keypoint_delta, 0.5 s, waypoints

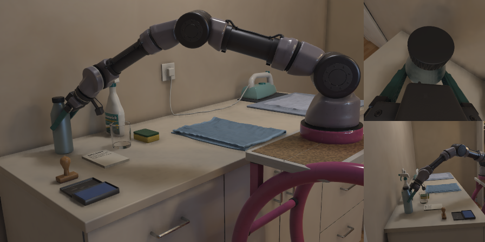R -463 348 1396, -68 71 19, 27 0 96, 68. Camera 456, -1 25 97, 100 4 0

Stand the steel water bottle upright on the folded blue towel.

R500471500503498510498499490
